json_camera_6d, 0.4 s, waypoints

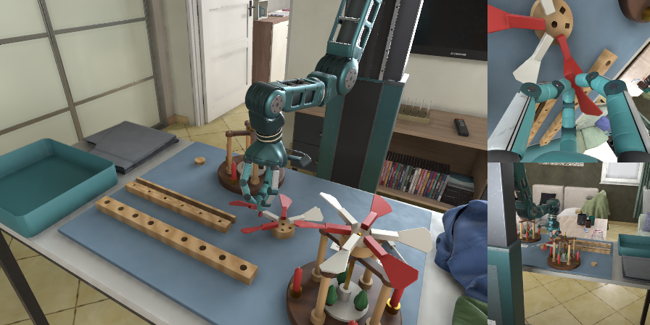R 30 94 752, -20 97 12, -48 1 -88, 4, tips 0 -5 150, 17 10 152, -5 3 151. Base. Camera 566, 1 -86 -52
{"arm": {"position": [0.030, 0.094, 0.752], "rotation": [0.855, 0.236, -0.463, -0.477, 0.006, -0.879], "gripper": 0.004, "thumb": [0.000, -0.005, 0.150], "index": [0.017, 0.010, 0.152], "middle": [-0.005, 0.003, 0.151]}, "base": [0.000, 0.000, 0.000]}

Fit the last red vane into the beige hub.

{"arm": {"position": [0.062, 0.098, 0.741], "rotation": [0.998, 0.041, 0.041, 0.037, 0.091, -0.995], "gripper": 0.038, "thumb": [0.000, 0.022, 0.129], "index": [-0.022, -0.013, 0.118], "middle": [0.030, -0.017, 0.115]}, "base": [0.000, 0.000, 0.000]}
